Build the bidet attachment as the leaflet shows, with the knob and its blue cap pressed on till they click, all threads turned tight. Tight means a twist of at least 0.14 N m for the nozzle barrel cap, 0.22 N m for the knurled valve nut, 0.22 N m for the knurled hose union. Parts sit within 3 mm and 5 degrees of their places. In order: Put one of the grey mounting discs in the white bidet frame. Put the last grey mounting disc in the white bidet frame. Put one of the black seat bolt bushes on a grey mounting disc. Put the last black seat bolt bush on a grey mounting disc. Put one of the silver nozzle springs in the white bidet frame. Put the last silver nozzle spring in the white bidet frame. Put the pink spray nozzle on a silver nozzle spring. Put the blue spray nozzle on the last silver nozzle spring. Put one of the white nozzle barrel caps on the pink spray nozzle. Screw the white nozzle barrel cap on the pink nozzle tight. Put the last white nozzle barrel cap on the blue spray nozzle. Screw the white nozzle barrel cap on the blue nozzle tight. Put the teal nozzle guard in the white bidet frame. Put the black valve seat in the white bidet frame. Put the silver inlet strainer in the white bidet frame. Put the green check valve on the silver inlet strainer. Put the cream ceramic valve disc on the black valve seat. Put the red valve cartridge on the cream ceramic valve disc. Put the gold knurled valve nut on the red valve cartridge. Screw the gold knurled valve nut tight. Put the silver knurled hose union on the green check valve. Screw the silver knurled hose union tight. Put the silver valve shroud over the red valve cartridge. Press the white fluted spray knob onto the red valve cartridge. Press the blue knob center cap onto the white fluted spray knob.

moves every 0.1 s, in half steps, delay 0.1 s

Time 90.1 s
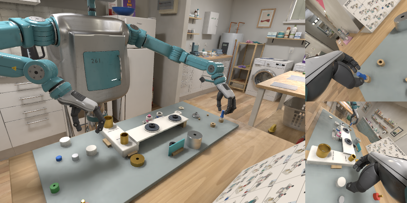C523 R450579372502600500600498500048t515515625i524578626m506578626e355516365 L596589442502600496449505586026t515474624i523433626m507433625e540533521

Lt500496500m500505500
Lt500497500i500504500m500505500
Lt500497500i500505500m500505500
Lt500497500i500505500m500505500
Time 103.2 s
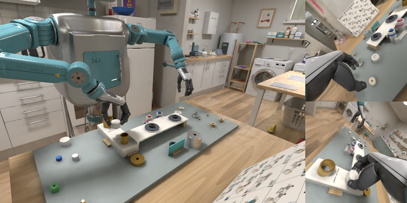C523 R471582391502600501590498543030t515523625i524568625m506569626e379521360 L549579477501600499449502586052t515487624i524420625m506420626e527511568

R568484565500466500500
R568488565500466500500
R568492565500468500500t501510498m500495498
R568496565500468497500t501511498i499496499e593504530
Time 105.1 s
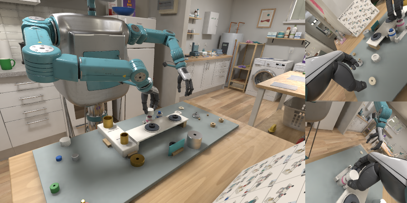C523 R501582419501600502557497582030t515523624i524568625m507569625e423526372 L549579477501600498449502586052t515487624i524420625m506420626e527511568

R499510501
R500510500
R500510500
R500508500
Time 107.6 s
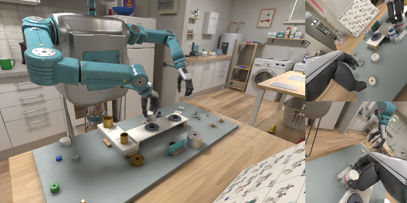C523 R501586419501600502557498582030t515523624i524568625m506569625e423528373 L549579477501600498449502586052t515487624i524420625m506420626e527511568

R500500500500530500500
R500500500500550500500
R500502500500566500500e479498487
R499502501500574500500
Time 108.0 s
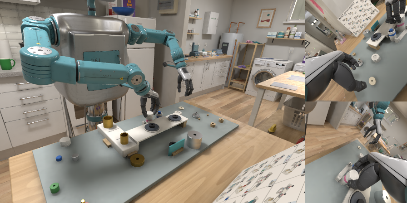C523 R501586419501600501569498572030t515523624i524568626m506569625e421527371 L549579477501600498449502586052t515487624i524420625m506420626e527511568

R499502501500578500500t501510498i499496499m500495499
R500502500500584500500t502511498i499495499
R501502501500592500500
R501502501500596500500m500494498
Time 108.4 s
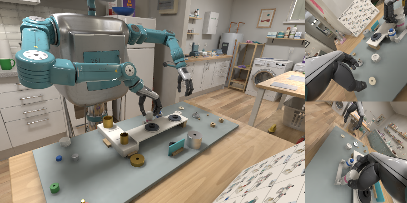C523 R501586419502600500599498517030t515524624i524568626m506569626e418531371 L549579477501600498449502586052t515487624i524420625m506420626e527511568

R501502499500598500500
R501502499500598500500
R501502501499598501500e558532569
R501502501499598501500
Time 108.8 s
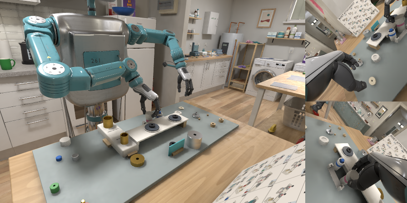C523 R501586419502600500585498448030t515523624i524568625m506569625e426542381 L549579477501600498449502586052t515487624i524420625m506420626e527511568

R500502500499598501500e558514577
R501502501500596503500e567470560
R501502501500596503500e578418546
R500502500499596501500e574404545
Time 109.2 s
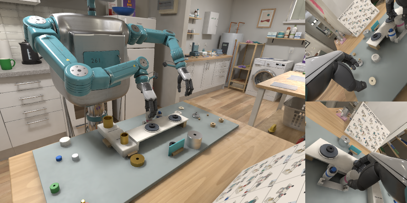C523 R502587419501600499529499404030t514523624i524568625m506569625e439542395 L549579477501600498449502586052t515487624i524420625m506420626e527511568

R499500499499598501500e560424556
R499500499500590503500e544450557
R500500500501576501500e529472550
R500500500501552501500
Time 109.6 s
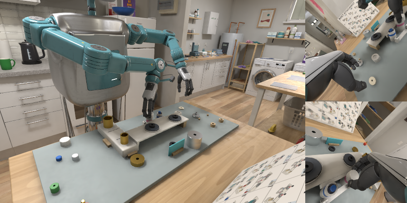C523 R502587419500600498461498408030t514523624i524568625m506569625e452526406 L549579477501600498449502586052t515487624i524420625m506420626e527511568

R500500500501524501500
Rt503510498i499496499m500495499
Rt503508498i499497499m500496499
hold
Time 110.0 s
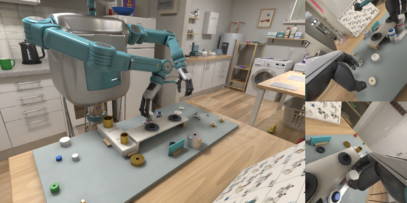C523 R502587419499600498440498420030t515523624i524568625m506569625e454525410 L549579477501600498449502586052t515487624i524420625m506420626e527511568

Rt501504499i500498499m500498499
R500502500500498500500t499500500i500499500m500499500
Rt499499500i500501500m500501500
R500500500500496500500t500499500i500502500m500502500
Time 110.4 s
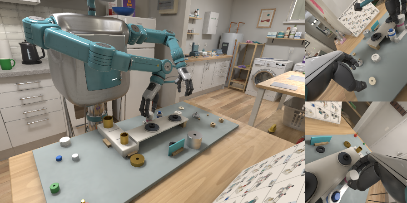C523 R501587419499600498441498419031t515523624i524569625m506569625e454525410 L549579477501600498449502586052t515487624i524420625m506420626e527511568

R500500500500484500500t500498500i500502500m500503500
R500502500500464500500t500497500i500503500m500503500
R500502500500438500500t500496500i500505500m500504500e484502460
R499500501500414500500t500498500i500504500e473512443
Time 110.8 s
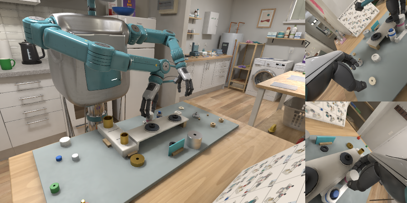C523 R502587419499600498452498412036t515520624i524571625m507572626e453525408 L549579477501600498449502586052t515487624i524420625m506420626e527511568

R499500501500400500500e460520433
R500500500500396500500e450528429
R500500500500396500500
R500500500500396500500
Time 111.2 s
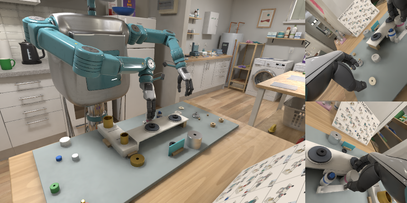C523 R502587419501600498522498402041t515518624i524575625m507575626e445529394 L549579477501600498449502586052t515487624i524420625m506420626e527511568

R500500500500396500500
R499500501501396501500
R499500501501396501500e440462438
R499502499501396501500
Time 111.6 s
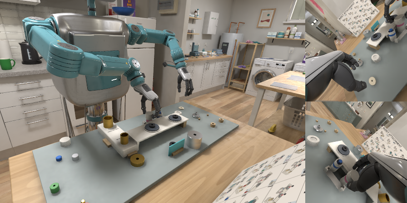C523 R501587420502600498584498446042t515518624i524575625m507575626e433524378 L549579477501600498449502586052t515487624i524420625m506420626e527511568

R499502499501400501500e460452461
R499500499503408500500
R500500500503416500500
R503498497503434500500e517432509
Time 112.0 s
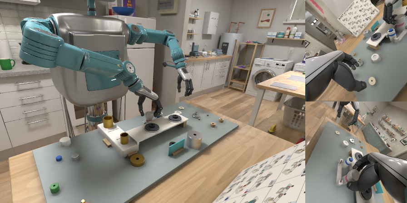C523 R501587420501600499598499519042t515518624i524575625m507575626e425514370 L549579477501600498449502586052t515487624i524420625m506420626e527511568

R504496496503450500500
R507498496500458500500e508492506
R504500499500458500500e492546494
R501500499500450500500e486580494
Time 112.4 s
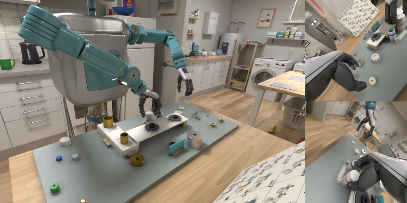C523 R501587420502600501582498558042t515518624i524575625m507575626e428505372 L549579477501600498449502586052t515487624i524420625m506420626e527511568

R500500497500434500500e494594508
R499502499500422500500
R500502500500412500500
R501500501500402500500
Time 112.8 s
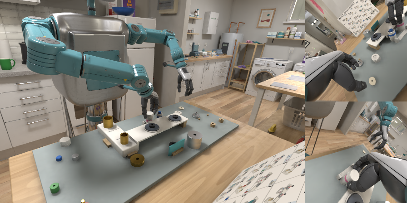C523 R501587419501600502547498588042t515518624i524575625m507575626e427522373 L549579477501600498449502586052t515487624i524420625m506420626e527510568

R500500500500394500500
R500502500499394499500
R501500501497412500500
R501498501497436500500
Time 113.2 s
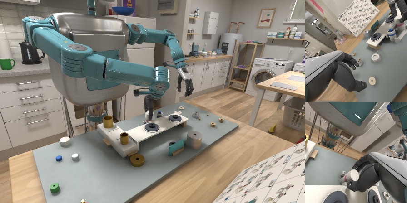C523 R501587419500600503474497596042t515518624i524575625m507575626e443526390 L549579477501600499449502586052t515487624i524420625m506420626e527510568

R501498499496462501500
R501500496
hold
hold
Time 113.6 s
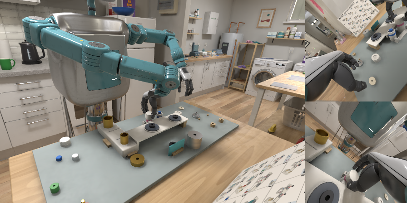C523 R501587420498600503445497584042t515518624i524575625m507575626e451524403 L549579477501600498449502586052t515487624i524420625m506420626e527510568

R500500500499500499500
hold
Rt500505500i500496500m500495500
Rt500506500i500495500m500494500
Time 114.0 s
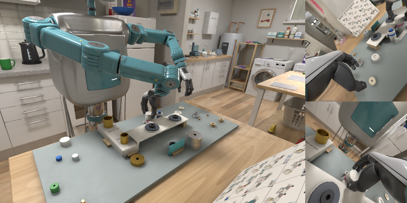C523 R501587419499600502445498583042t515518624i524575625m507575626e451524402 L549579477501600498449502586052t515487624i524420625m506420626e527510568

Ri500495500
Rt501500500i500495500m500494500
Ri500495500m500494500
Rt500499500i500498500m500499500
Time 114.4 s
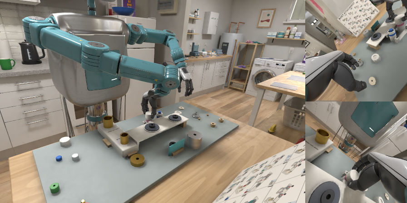C523 R501587419499600502445498584033t515522625i524570625m507569626e451524402 L549579477501600498449502586052t515487624i524420625m506420626e527510568

Rt500506499m500499499
Rt500511498i499499499m500498498
R501500499t501514498i499496499m500495498
Rt501511498
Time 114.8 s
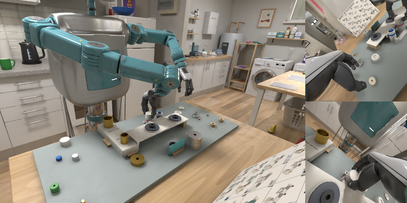C523 R501587419499600502445498584031t515522624i524568626m507568626e451524402 L549579477501600498449502586052t515487624i524420625m506420626e527510568

R500500500500504500500t501511498i499494499m500494498
R500500500500516500500
R500500500500532500500e474498450
R500500500500556500500
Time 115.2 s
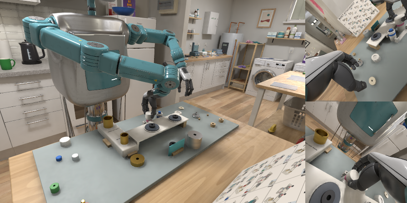C523 R501587419499600502449498586030t515523624i524568625m507568625e450525400 L549579477501600498449502586052t515487624i524420625m506420626e527510568

R500502500500574500500
R500502500501588499500e425502411
R501500499501596499500
R501500499501600499500
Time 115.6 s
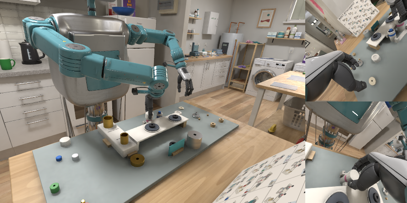C523 R501587419499600501490499599030t515523624i524568625m507568625e438525383 L549579477501600498449502586052t515487624i524420625m506420626e527511568

R501500499501594499500e440468444
R501500499501578499500
R501500499501562499500e483448480
R499500499501556499500
